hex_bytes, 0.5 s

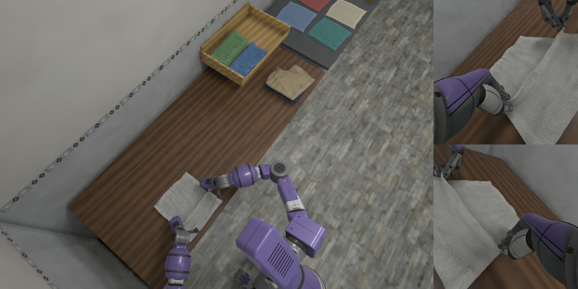R -24 1516 388, 9 100 -2, -96 10 27, 0, tips 15 44 123, 23 49 125, 7 47 125, -12 47 122. L -174 1523 178, 5 100 -8, 50 -10 -86, 0, tips 18 -40 125, 23 -52 126, 6 -50 126, -12 -47 122. Base. Camera 1583, 2 91 41, 100 -2 0

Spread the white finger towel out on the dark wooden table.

7A08DC95186D801800FEB8008008008008008008008008008008008007C673490A79780C802FFF800800800800800800800800800800800800800800800
